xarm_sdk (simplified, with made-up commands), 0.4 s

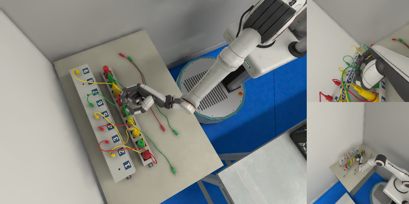R 825 41 147, 99 6 -13, 6 -100 0, 0, tips 23 53 154, 28 79 157, 9 64 89, -14 61 79, -32 59 72. Base. Camera 849 273 891, -20 -25 -95, -89 45 7
arm.set_servo_cartesian([825.2, 41.4, 147.4, 179.7, -82.3, 3.9])
arm.set_gripper_position(0)
arm.move_thumb(23.5, 53.0, 154.4)
arm.move_index(28.0, 79.4, 156.6)
arm.move_middle(9.3, 63.7, 88.7)
arm.move_ring(-14.3, 61.0, 79.2)
arm.move_little(-31.7, 59.3, 71.9)
base.move(0.0, 0.0, 0.0)

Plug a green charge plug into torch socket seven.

arm.set_servo_cartesian([825.0, 41.7, 142.6, 216.7, -81.5, -33.7])
arm.move_thumb(27.4, 75.8, 141.5)
arm.move_index(30.0, 57.4, 142.5)
arm.move_middle(9.3, 63.7, 88.6)
arm.move_ring(-14.5, 61.3, 79.0)
arm.move_little(-31.2, 59.3, 71.8)
base.move(0.0, -0.1, 0.0)
